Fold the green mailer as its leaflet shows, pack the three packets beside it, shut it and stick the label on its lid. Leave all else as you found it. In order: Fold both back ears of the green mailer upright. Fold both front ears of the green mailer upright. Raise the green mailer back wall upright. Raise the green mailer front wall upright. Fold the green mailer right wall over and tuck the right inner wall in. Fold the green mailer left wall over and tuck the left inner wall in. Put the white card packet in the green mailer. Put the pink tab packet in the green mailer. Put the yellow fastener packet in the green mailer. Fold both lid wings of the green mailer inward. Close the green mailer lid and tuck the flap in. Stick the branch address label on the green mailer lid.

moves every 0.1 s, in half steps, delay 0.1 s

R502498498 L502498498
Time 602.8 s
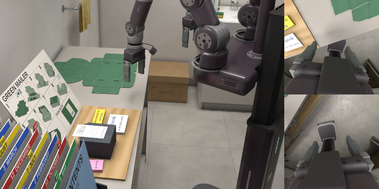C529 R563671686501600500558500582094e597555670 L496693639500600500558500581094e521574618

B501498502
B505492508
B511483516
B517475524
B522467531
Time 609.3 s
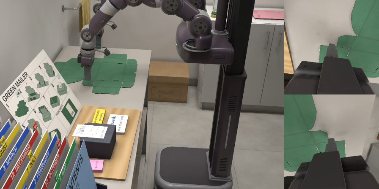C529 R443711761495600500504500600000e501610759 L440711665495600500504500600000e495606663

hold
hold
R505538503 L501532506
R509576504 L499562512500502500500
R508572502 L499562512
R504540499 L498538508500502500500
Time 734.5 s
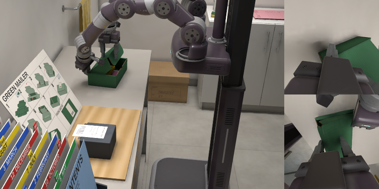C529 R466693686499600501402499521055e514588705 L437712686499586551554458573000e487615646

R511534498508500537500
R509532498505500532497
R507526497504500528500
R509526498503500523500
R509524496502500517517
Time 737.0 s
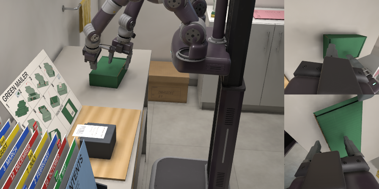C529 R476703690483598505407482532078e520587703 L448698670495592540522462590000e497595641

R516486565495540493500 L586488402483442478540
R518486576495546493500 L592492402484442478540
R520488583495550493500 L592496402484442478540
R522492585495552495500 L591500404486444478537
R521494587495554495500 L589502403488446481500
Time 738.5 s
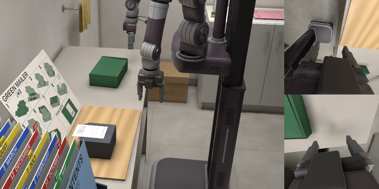C529 R490699746500600500503500600094e523580738 L514697595504599516402501521077e528575603

L594508409497442487500
L595508407495442487500
L597508407495444487500
L597506407497444485500
L596506409498444483500
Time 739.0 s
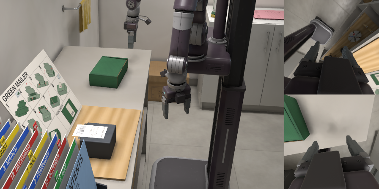C529 R491699749500600500511500599094e524580740 L540700568506598517407512464077e543579587

L594506409498444483500
L592506412498446483500
L584504418498450483500
L574504428499456485500
L560504442499464487500
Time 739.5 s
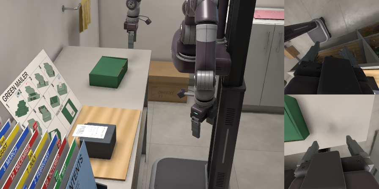C529 R491699749500600500511500599094e524580740 L563701546510597521437523426077e557587575

L547502455499472487500
L529500474498484491500
hold
hold
hold
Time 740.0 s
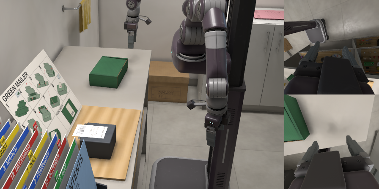C529 R491699749500600500511500599094e524580740 L571702538513597523452526416077e562593569

L502498500500500500500
R500500502
hold
R499500504
hold
hold
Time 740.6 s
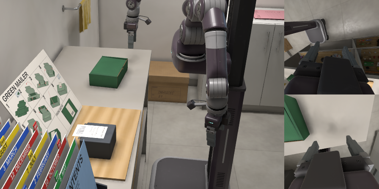C529 R491699749500600500511500599094e524580740 L571702537513597523452526416077e562593569

L500498502
hold
R500490502e494488501 L500488502e500488498
R500474502e494472501 L502472502e502472498
R500458502e494458501 L502458502e500456498
R502450502e498450500 L502448502e500450498
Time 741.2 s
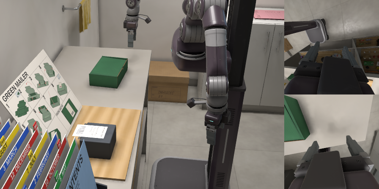C529 R491696749500600500511500599094e523577740 L571699537513597523452526416077e562590569

R502446502e500448500 L500444502e500446502
R502448502e500450500 L500448502e500450502
R502458502e498458502 L502458502e500458498
R502476502e496476501 L502474502e500474498
hold
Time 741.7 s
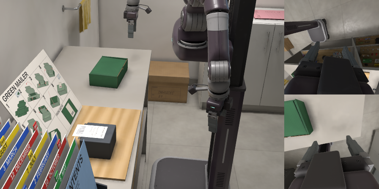C529 R491683749499600500511500599094e523564740 L571686537513597522452526416077e562577569

hold
hold
B499501496
B496504489
B493508480
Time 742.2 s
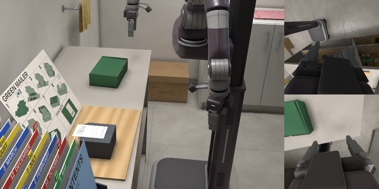C529 R491682750500600500512500599094e523563740 L571685537513597522452526416077e561576569

B490512471
B487515463
B484518455
B482521447
B481524441
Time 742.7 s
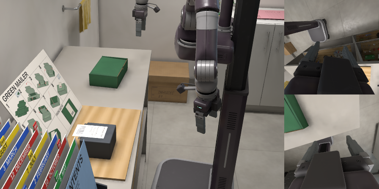C529 R505682752500600500523500597094e535563739 L559685532515597521443526422077e554576564

B479526435
B477528430
B475531424
B474533420
B474533418
